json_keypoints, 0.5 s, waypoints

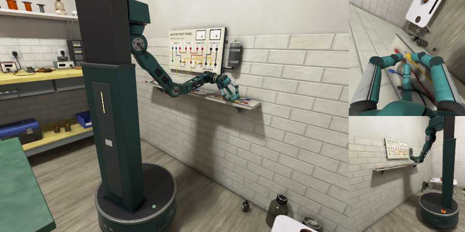R 418 -481 833, -19 -73 -65, 16 63 -76, 21, tips 0 -19 152, 17 10 152, -16 9 152. Base. Camera -708 -665 1133, 82 44 -37, 48 -88 1
{"arm": {"points": [441.0, -393.5, 911.0, 414.3, -494.3, 848.2, 420.9, -468.1, 816.9], "thumb": [0.0, -18.8, 152.3], "index": [16.8, 9.7, 152.0], "middle": [-16.3, 9.4, 152.2]}, "base": [0.0, 0.0, 0.000]}

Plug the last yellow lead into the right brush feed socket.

{"arm": {"points": [441.4, -399.5, 895.2, 415.7, -497.4, 828.8, 420.7, -477.3, 804.8], "thumb": [0.0, -13.6, 152.1], "index": [11.8, 7.6, 152.5], "middle": [-11.9, 6.6, 152.4]}}
